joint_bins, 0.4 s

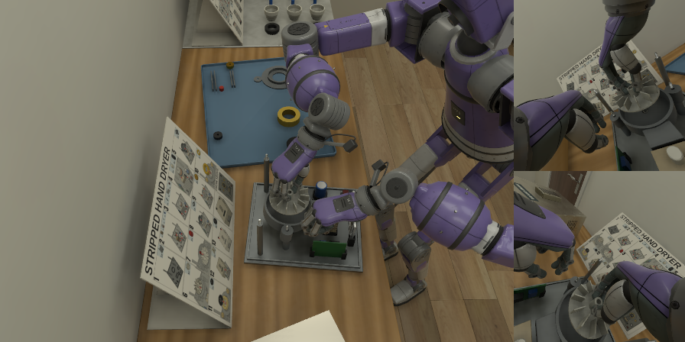R joints 110 25 -82 104 48 -83 70, 556 7 146, 1 0 -100, 99 14 1, 8, tips 15 35 124, 24 59 125, 6 59 125, -10 42 56. L joints 93 55 -71 122 37 -60 53, 548 121 133, 24 -9 -97, -91 33 -26, 12, tips 15 -33 124, 23 -60 125, 6 -60 126, -10 -40 66. Torso joints 393. Base. Camera 905 560 1027, -27 -57 -78, -90 44 -1

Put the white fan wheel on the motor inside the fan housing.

125 128 127 127 125 130 129 0 128 128 128 128 128 128 128 128 128 128 128 128 128 128 128 128 128 128 128 31 128 128 128 128 128 128 128 128 128 128 128 128 128 128 128 128
